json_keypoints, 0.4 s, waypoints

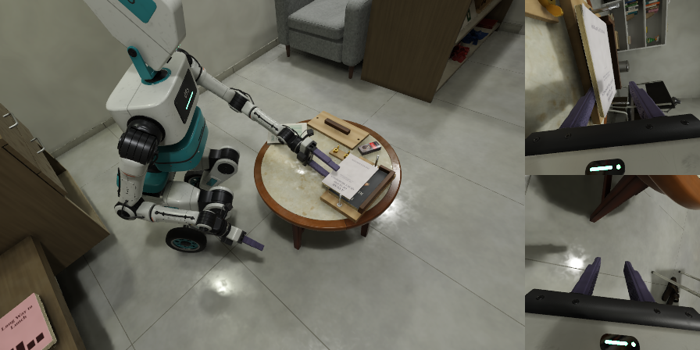R 334 -323 322, 57 0 -82, 71 -49 50, 50. L 657 -90 488, 72 -66 -21, 16 -14 98, 71. Base. Camera 539 -796 1364, -15 62 -77, 99 6 -14
{"right": {"points": [264.6, -322.7, 420.3, 308.7, -305.5, 304.7, 358.3, -339.8, 339.4]}, "left": {"points": [570.4, -11.2, 513.8, 664.1, -96.8, 532.4, 649.7, -83.7, 443.6]}, "base": [0.0, 0.0, 0.000]}

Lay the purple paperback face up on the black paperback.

{"right": {"points": [264.0, -323.4, 420.0, 308.5, -305.6, 304.6, 358.0, -340.1, 339.3]}, "left": {"points": [562.6, -4.7, 512.6, 656.3, -90.0, 532.6, 642.7, -77.6, 443.7]}}
